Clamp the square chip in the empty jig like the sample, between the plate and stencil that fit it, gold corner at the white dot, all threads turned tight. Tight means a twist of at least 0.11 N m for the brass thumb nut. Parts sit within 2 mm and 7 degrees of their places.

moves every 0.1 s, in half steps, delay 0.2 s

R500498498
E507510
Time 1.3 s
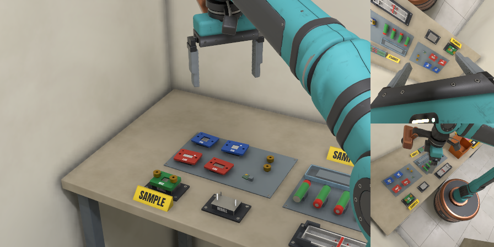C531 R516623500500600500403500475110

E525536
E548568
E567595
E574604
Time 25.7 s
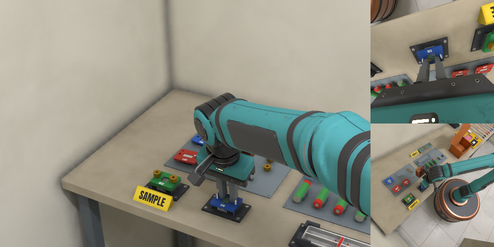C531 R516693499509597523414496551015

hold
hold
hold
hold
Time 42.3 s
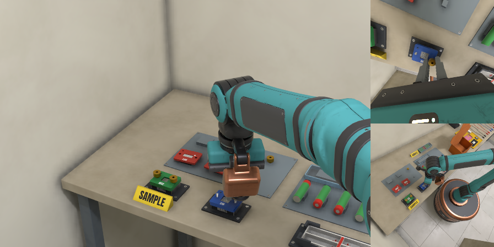C531 R520690494500600500600500505016

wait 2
R502504498
R502508498
R500510500
R500508500500504500500
R500506498500516500500
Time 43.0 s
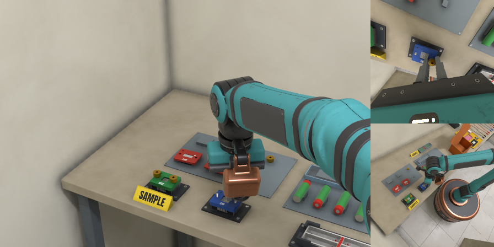C531 R520691494500600500600500505016

R500502498500536500500
R500500500500570500500
R500500498500604500500
R500500498500626500500
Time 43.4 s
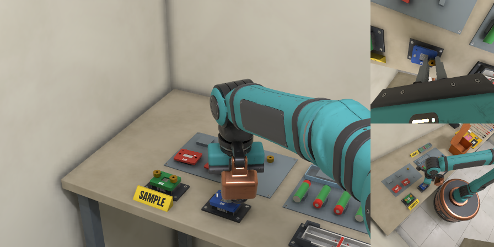C531 R520692494500600500599500485016

R499500498500634500500
R499500498500636500500
R500500500500636500500
R500500500500634500500
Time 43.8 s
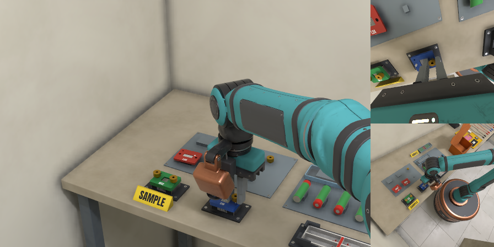C531 R520692494500600500568500426016

R500500500500634500500
R500500500500636500500
R500500500500636500500
R500500500500636500500
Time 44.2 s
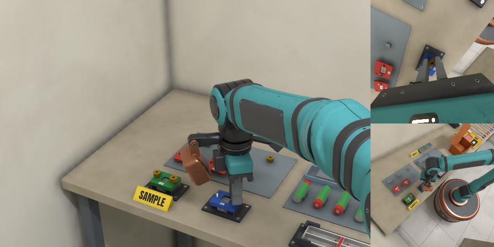C531 R520692494500600500492500400016

R500500500502634499500
R500500500502636499500
R500500500500636500500
R500500500500636500500
